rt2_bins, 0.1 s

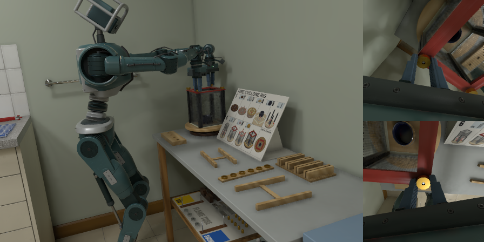R 504 108 1027, 0 0 -100, 56 -83 0, 25. L 606 295 1027, 0 0 -100, -75 -66 0, 24. Base. Camera 321 -1581 1251, 4 97 -23, 99 -6 -8

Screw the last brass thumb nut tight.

0 128 128 128 128 128 83 255 128 128 128 128 128 85 254 128 128 128
